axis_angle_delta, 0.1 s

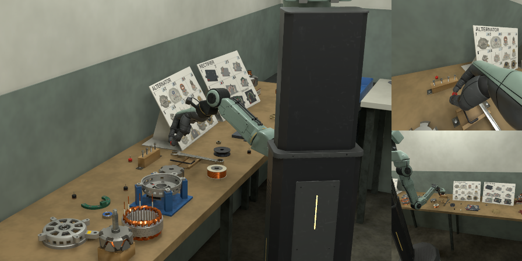R 449 390 111, -13 47 -87, 95 31 2, 3, tips 20 40 149, 21 70 150, 8 54 76, -13 52 68. Base. Camera -1744 479 884, 95 -8 -32, -8 -100 0

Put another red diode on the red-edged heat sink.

position: 3.8 -3.6 0.4; rotation: -0.07 0.01 -1.00 7.5; gripper: 0.0; thumb: 0.2 0.9 -0.2; index: 0.1 -0.8 -0.2; middle: 0.0 0.0 0.0; ring: 0.0 0.0 0.0
base: 0.0 0.0 0.0
